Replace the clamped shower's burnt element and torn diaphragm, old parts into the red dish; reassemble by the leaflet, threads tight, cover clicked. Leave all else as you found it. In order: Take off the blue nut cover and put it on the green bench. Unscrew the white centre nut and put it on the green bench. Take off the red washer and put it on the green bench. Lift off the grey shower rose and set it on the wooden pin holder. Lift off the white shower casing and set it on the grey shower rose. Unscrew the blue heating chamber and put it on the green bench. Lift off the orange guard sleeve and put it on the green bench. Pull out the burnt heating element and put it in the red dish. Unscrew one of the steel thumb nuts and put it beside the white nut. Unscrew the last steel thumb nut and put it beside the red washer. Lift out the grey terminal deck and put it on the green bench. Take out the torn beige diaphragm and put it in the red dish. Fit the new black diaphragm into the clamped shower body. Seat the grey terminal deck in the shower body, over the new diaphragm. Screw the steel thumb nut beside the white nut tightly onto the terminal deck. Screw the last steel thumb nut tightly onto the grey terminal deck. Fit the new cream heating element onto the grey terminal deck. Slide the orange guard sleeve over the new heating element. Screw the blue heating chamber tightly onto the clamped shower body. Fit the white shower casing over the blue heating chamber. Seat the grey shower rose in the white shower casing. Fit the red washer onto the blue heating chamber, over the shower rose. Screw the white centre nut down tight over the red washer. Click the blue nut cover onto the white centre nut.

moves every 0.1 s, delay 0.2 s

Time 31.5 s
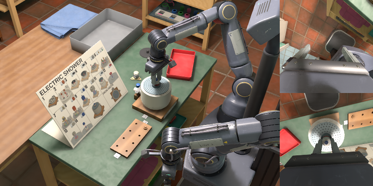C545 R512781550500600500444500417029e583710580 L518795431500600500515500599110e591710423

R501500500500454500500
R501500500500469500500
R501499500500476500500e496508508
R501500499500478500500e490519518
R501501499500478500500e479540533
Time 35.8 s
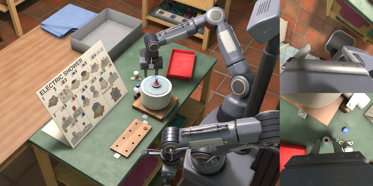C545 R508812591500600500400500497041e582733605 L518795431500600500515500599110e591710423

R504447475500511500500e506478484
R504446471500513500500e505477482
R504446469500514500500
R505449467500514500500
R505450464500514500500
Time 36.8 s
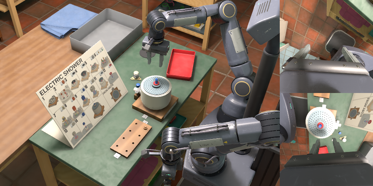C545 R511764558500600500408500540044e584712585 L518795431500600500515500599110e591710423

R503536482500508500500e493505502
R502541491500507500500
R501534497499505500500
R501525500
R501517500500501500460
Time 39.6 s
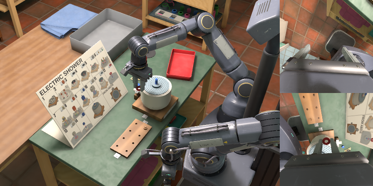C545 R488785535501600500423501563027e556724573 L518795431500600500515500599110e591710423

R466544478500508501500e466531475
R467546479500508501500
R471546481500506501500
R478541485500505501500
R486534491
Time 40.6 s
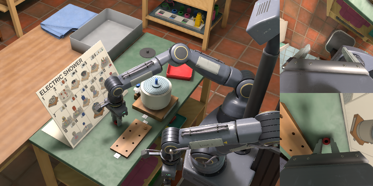C545 R466820522500600501434500575027e535747556 L518795431500600500515500599110e592710423

hold
R502500500499500500511
hold
hold
hold
hold
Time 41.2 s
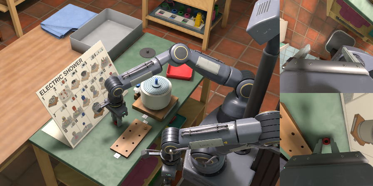C545 R466820521500600500434500575037e535747556 L518795431500600500515500599110e592710422

hold
R501493501
R501483501
R505469503500500501520
R513458507
R522451513e519470518
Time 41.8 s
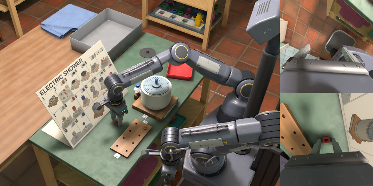C545 R466816522500600500434500575038e535746556 L518795431500600500515500599110e592710422

R530452519e525469525
R536456524e531467529
R540460526e535467529
R544463527
R545468528
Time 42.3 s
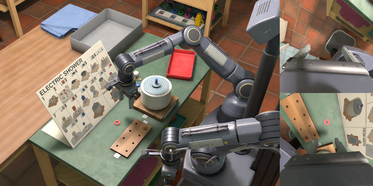C545 R482791532499600500434500575058e551727569 L518795431500600500515500599110e591710423

R547472529
R549476530
R545483528
R537493524
R525505516e524495511
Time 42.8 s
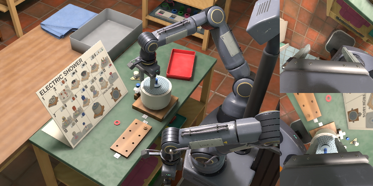C545 R503778545499600500434499575058e571716579 L518795431500600500515500599110e591710422

R513517508e508502509
R504522502
R501520500
R501513500500500500460
R501506500500500500460
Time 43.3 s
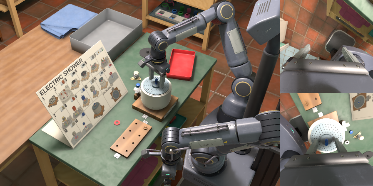C545 R512785550500600500434500575058e581713585 L518795431500600500515500599110e592710422

R500501500500500500460
hold
hold
R501499500500500500460
R501499500500500500490
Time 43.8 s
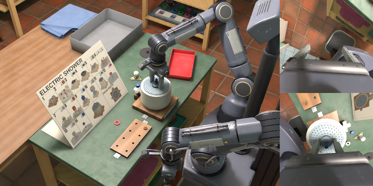C545 R512787550500600500434500575040e581714585 L518795431500600500515500599110e592710422

R501499500500500500490
R501500500500500500490
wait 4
R501488500
R501477500
R501468500
R500463499
R498456495
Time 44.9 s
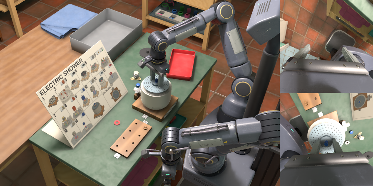C545 R512781550500600500434500575040e582712584 L518795431500600500515500599110e591710423

R495452490
R488465477500499500500
R481483464
R475506454e460511479
R472521448e457515476
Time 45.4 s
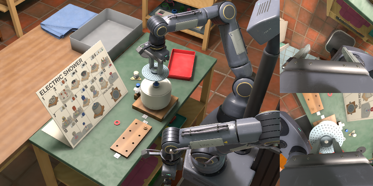C545 R508761544500600500434500575040e576711577 L519795431500600500515500599110e592710423

R472533449500499501500e458518474
R474537452e462519473
R476541454500499501500
R476544455
R477547458499499500500
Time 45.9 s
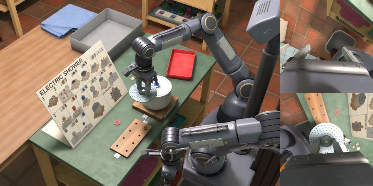C545 R494775519500600500433500574040e555720563 L518795431500600500515500599110e592710423

R479548462
R481551465500499501500
R484551470
R490545481e483526486
R495538491
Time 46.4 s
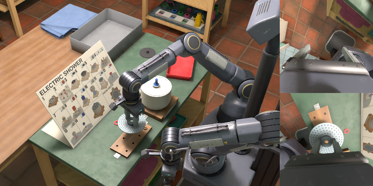C545 R482800498501600501432500573040e540734547 L518795431500600500515500599110e592710423

R499526498
R501517500
R501507501
hold
hold
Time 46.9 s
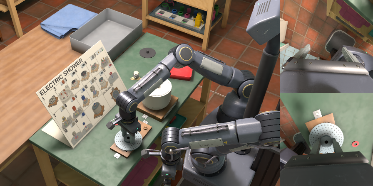C545 R480815494500600500432500573040e536741546 L518795431500600500515500599110e592710423

R501500501500500500512
hold
hold
hold
R501497500
R501488500
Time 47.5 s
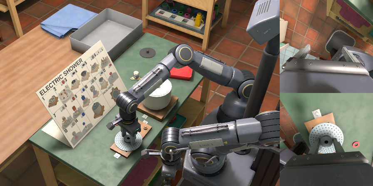C545 R480816494500600500432500573052e536741546 L518795431500600500515500599110e592710423

R502477502500500500497
R508468513
R515464525
R521462538
R525462543
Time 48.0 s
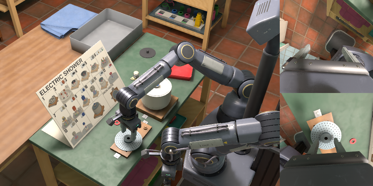C545 R482806498500600500432500573049e541733550 L518795431500600500515500599110e592710422

R527463548e532474541
R529465550e536477541
R529468551e539479537
R530469551e542480534
R530473552
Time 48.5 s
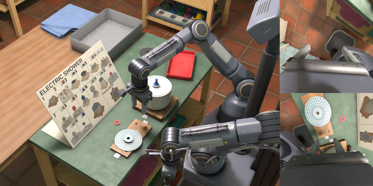C545 R493789518500600500432500573049e554722567 L518795431500600500515500599110e591710423

R530477553
R527488547
R522500538
R513515523
R506524509
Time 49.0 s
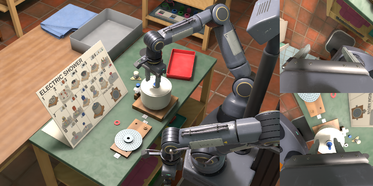C545 R510777546500600500432500573049e580713583 L518795431500600500515500599110e591710422

R502524501
R501519500500500500460
R500510500500500500460
R500503500500500500460
hold
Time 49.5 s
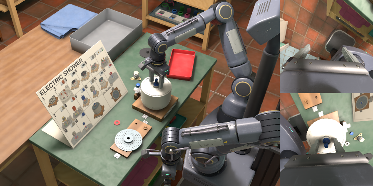C545 R512787550500600500432500573049e580714585 L518795431500600500515500599110e591710422

R501499500500500500460
R501499500500500501490
R501499500500500501490
R501499500500500500490
hold
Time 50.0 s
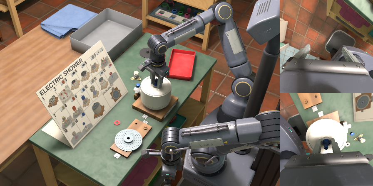C545 R512788550500600500432500573033e580714585 L518795431500600500515500599110e591710422

hold
hold
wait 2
R501489500
R501478500e504498499
R501469500
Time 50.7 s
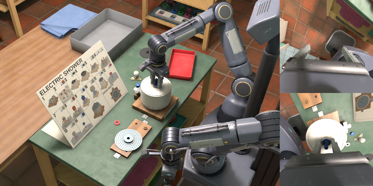C545 R512786550500600500432500573033e580714585 L518795431500600500515500599110e591710423

R501465500
R500456500
R501448499
R501441499500502500500
R499439497500504500500
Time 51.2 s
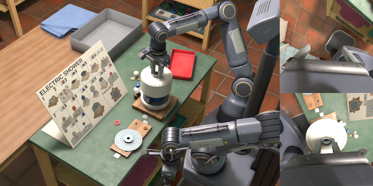C545 R512766550500600500432500573033e583711582 L518795431500600500515500599110e592710423

R494447488500509500500
R488462477500514500500
R480484463500519500500e468504475
R474503452500523500500e463508472
R473520449500525500500
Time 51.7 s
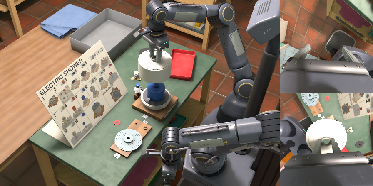C545 R507744541500600500447500585033e574709571 L518795431500600500515500599110e592710423

R473528450500527501500
R474535452500529501500
R476537456500529501500
R478541458500529500500
R478544458499529500500
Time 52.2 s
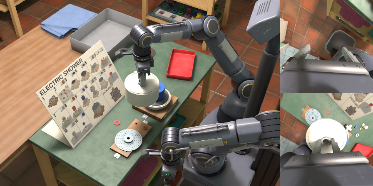C545 R493756518500600500488500599033e561714558 L518795431500600500515500599110e591710423

R479546461499526501500
R481548464500524501500e477524474
R485548472500520501500
R490545482499515500500
R495539491499508500500
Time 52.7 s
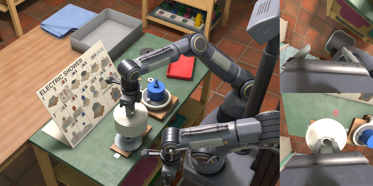C545 R481783497500600501538499593033e546726541 L518795431500600500515500599110e592710423

R499532497
R501521501
R502514501
R502507501
hold
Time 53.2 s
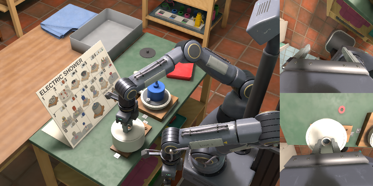C545 R480798494500600500544500590033e542730540 L518795431500600500515500599110e592710422

hold
hold
R501500500500500500512
hold
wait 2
R501499501
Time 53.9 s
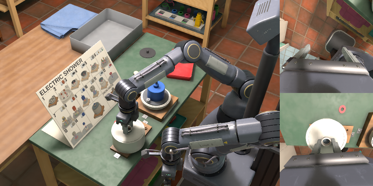C545 R480799494500600500544500590045e542731540 L518795431500600500515500599110e592710423

hold
R501493501500501501500
R501484500
R503472504500507500540
R507462510500518500540
R513457521500530500540
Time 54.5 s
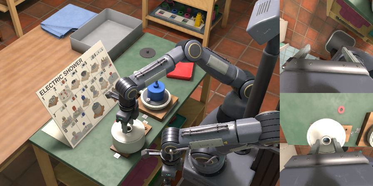C545 R480793495500600500548500588045e544728540 L518795431500600500515500599110e592710423

R520459533500539500540e525473522
R524465543500545500540e531471529
R527472548500550500540e536470529
R528480549500553500500e539472527
R529486549500553500500
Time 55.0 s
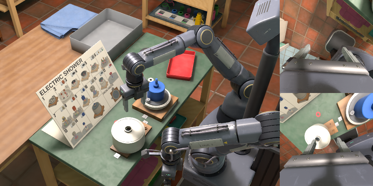C545 R490774512499600500594501535086e558714551 L518795431500600500515500599110e592710423

R530491551500554499500
R529497552500554499500
R529506552500554500500
R527516548500551500500
R523526540500547500500
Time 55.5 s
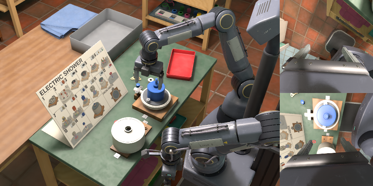C545 R505771538500600500582500443097e579703561 L518795431500600500515500599110e591710422

R515535525500538500500
R508538513500530500500
R503534504500522500500e492501492
R501527501500515500500e492498482
R500520499501509500500e493498480
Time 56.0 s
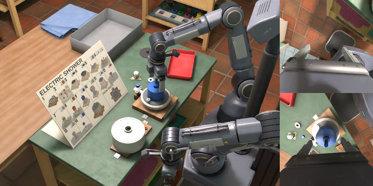C545 R512788550500600500531500405097e584702562 L518795431500600500515500599110e591710422

R500512500501505500460e495499486
R501505500500502500460e498500494
R501501500500500500460
R501499500500500500460
R501499500500500500490
